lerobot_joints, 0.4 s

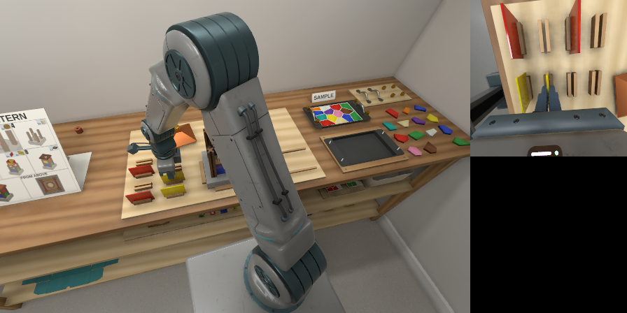R joints -22 28 7 117 2 33 -59, 454 228 62, 0 9 -100, 100 -6 0, 3. Torso joints 527. Camera -4 129 682, 59 -18 -78, -29 -96 0
{"j1.pos": -21.9, "j2.pos": 27.7, "j3.pos": 7.4, "j4.pos": 116.6, "j5.pos": 1.6, "j6.pos": 33.3, "j7.pos": -59.4, "grip.pos": 3, "t1.pos": 526.9}

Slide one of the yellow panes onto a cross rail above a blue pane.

{"j1.pos": -20.3, "j2.pos": 18.6, "j3.pos": 8.4, "j4.pos": 113.5, "j5.pos": 2.3, "j6.pos": 45.5, "j7.pos": -59.8, "grip.pos": 0, "t1.pos": 527.0}
